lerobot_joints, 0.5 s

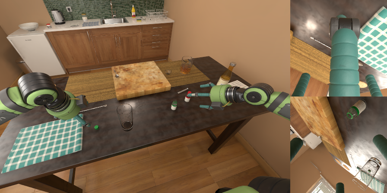R joints 109 103 -116 120 90 -34 -100, 471 -382 199, 72 31 -62, -56 -25 -79, 102. L joints 80 46 -73 118 -110 92 130, 494 150 203, 36 -5 -93, -81 48 -34, 102. Torso joints 833. Camera 129 -23 606, 69 -20 -69, -27 -96 0
{"right_j1.pos": 109.2, "right_j2.pos": 103.2, "right_j3.pos": -116.2, "right_j4.pos": 120.0, "right_j5.pos": 90.1, "right_j6.pos": -34.1, "right_j7.pos": -99.8, "right_grip.pos": 100, "left_j1.pos": 80.0, "left_j2.pos": 45.9, "left_j3.pos": -72.9, "left_j4.pos": 118.2, "left_j5.pos": -110.2, "left_j6.pos": 91.8, "left_j7.pos": 129.8, "left_grip.pos": 100, "t1.pos": 832.6}

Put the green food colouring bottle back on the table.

{"done": true}
